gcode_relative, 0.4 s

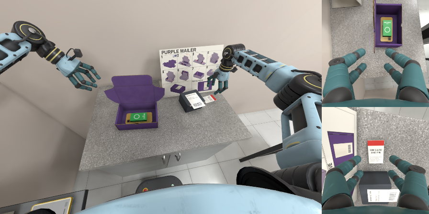R 570 -426 106, 0 0 -100, -99 -17 0, 57, tips 19 -36 131, 19 36 132, -19 37 131, -19 -36 131. L 573 235 237, -4 -50 -87, -100 9 0, 39, tips 19 28 131, 19 -28 131, -19 -28 131, -19 28 131. Base. Camera 129 -13 565, 60 -10 -79, -16 -99 0

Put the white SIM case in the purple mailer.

T1 G91 G1 X-1.2 Y0.0 Z-35.5 A0.0 B0.0 C0.0 S71.9
T1 M100 (thumb) 0.0 -9.4 0.0
T1 M100 (index) 0.0 9.3 0.0
T1 M100 (middle) 0.0 7.6 -0.1
T1 M100 (ring) 0.0 -8.7 0.0
T2 G91 G1 X0.0 Y0.0 Z0.0 A0.0 B0.0 C0.0 S39.3
